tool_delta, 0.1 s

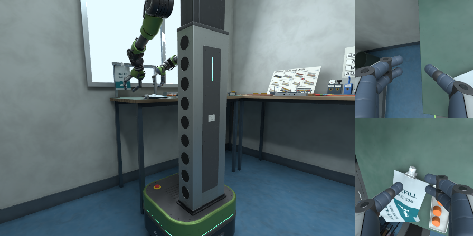R -168 -63 1488, -30 94 -18, 70 34 63, 38, tips 0 -28 145, 12 27 147, -12 27 147. L -312 -26 1181, -55 78 30, 79 38 48, 38, tips 0 28 145, 12 -27 147, -12 -27 147. Base. Camera 864, 0 15 99, 100 1 0

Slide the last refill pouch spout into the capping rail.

R502489509497496499501t500500500i500499500m500499500 L507497505496481462501t500500500i500500500m500500500 B500500500
